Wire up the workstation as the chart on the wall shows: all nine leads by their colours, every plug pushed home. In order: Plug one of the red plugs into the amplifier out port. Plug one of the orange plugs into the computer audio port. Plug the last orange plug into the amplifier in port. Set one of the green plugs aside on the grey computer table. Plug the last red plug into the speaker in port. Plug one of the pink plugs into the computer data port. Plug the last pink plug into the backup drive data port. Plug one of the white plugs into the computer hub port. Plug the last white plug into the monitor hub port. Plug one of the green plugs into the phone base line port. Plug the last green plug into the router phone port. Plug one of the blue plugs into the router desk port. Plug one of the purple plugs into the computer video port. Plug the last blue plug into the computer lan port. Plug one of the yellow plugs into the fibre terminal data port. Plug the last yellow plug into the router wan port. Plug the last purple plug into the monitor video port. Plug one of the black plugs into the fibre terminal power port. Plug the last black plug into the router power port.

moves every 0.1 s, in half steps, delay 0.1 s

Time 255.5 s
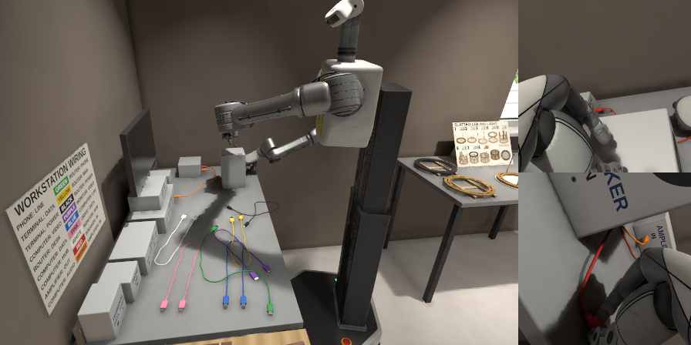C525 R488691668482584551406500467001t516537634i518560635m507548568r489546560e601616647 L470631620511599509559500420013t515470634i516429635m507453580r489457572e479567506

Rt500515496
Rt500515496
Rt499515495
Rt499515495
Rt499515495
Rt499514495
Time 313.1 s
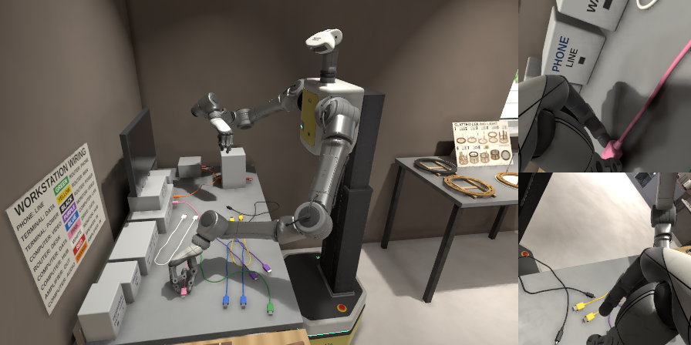C525 R464625580494600494568500427012t515531634i516571635m507546580r489543571e485610664 L443691429509584446598500517005t516465634i517435635m507452574r489456565e548631441

R506502501500502500500 L502496502
R522518501500510500500 L502484502t501489497i501510497m500500497r500499497
R541536500500522500500 L501466504
R557552502500534500500 L501442516500504500500t501489497m500499497r500499498
R565560502500544500500 L502422531500508500500
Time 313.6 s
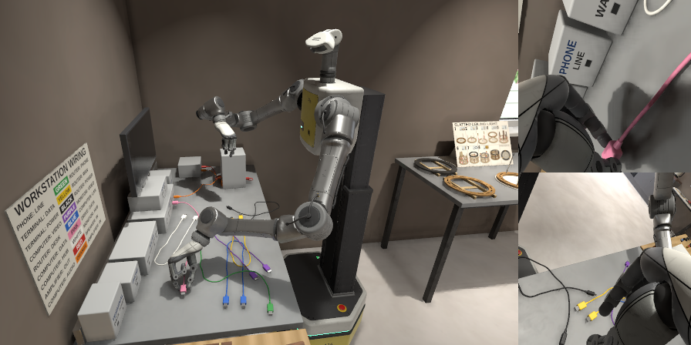C525 R470630580493600495559500419012t515531634i516571635m507546580r489543571e489613667 L443687430509584446599500517005t516465634i517435635m507452569r489455561e548631440

R565560502500548502500 L502412549500512500500t501488496i502512496r500499500
R564558499498548502500 L499408563500518500500t501486495i502514495e486472481
R562558499498550500500 L497406571500522498500t502483495i503517494
R562558499498548500500e581548521 L499410573500522498500t502481494i504519493
R560554498498544500500 L499422573500522500500t502479493i504521492
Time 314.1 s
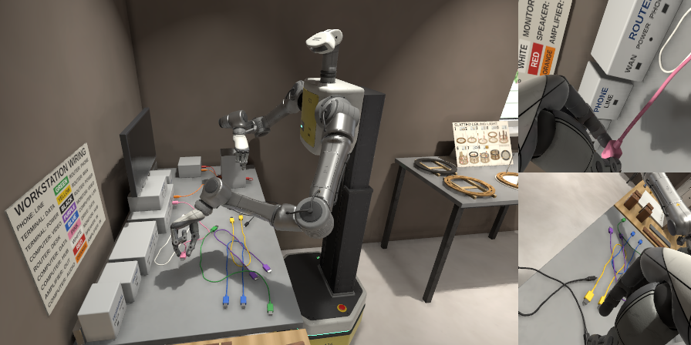C525 R486647580491600499517500401012t515531634i516571635m507546580r489543571e508625678 L442663446500584445600501501005t516464634i517435635m507451568r489454560e547624435

R557552500500540500500 L499436571500522498500t502477491i503524490
R549544500500530500500 L497450561500518498500t502477491
R539534498500520500500e562536495 L498466547500512498500t503477491
R523518499e540526492 L500482527500506500500t502481493i504521492
R508504500500502502500 Lt501488497i502514496r499500499
